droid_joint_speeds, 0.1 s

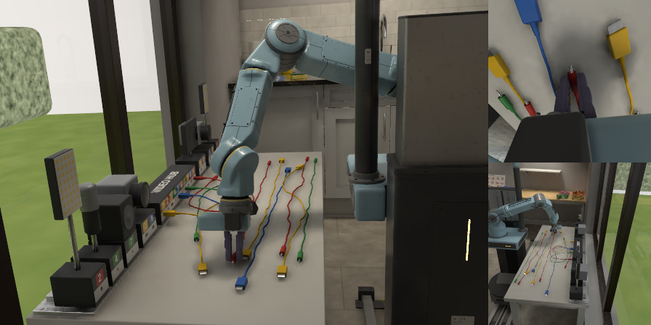R joints -97 66 40 95 -63 36 -27, -272 467 21, -22 1 -98, 0 100 1, 10. Torso joints 519. Base. Camera -1181 291 469, 95 16 -26, 14 -99 -6

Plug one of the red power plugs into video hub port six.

[0.07, -0.29, 0.11, 0.03, 0.18, 0.21, 0.09, 1.00, 0.000, 0.000, 0.000, 0.00]
